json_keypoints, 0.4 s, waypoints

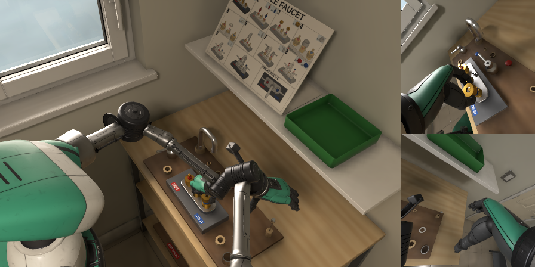R 570 27 327, 0 0 -100, 100 0 0, 96, tips 15 -12 123, 21 106 124, 4 106 125, -13 107 122, -28 104 102. L 472 242 113, -1 0 -100, 17 -99 0, 30, tips 15 -23 124, 24 -68 125, 6 -69 126, -10 -43 55, -22 -42 51. Base. Camera 195 -479 1237, 22 65 -73, 95 -31 2
{"right": {"points": [570.1, 26.9, 447.2, 511.9, 27.1, 327.3, 627.9, 27.3, 327.2], "thumb": [14.9, -12.0, 123.1], "index": [21.1, 105.6, 124.2], "middle": [3.9, 106.3, 125.3], "ring": [-12.5, 106.7, 121.6], "little": [-28.2, 104.4, 102.2]}, "left": {"points": [473.1, 241.5, 233.4, 475.9, 216.7, 113.3, 467.2, 266.5, 113.5], "thumb": [15.0, -22.8, 124.4], "index": [23.5, -67.8, 125.1], "middle": [6.0, -68.8, 125.5], "ring": [-10.0, -43.2, 55.4], "little": [-21.8, -41.9, 51.3]}, "base": [0.0, 0.0, 0.000]}

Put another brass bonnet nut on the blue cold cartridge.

{"right": {"points": [569.6, 27.5, 447.5, 511.6, 27.5, 327.5, 627.6, 27.5, 327.5]}, "left": {"points": [474.3, 241.3, 223.6, 475.2, 224.2, 103.5, 469.1, 259.6, 103.7], "thumb": [16.3, -37.7, 120.9], "index": [22.5, -60.6, 123.4], "middle": [5.8, -60.1, 122.5], "ring": [-10.3, -42.7, 55.5], "little": [-21.4, -41.9, 51.3]}, "base": [0.2, -0.1, -0.001]}
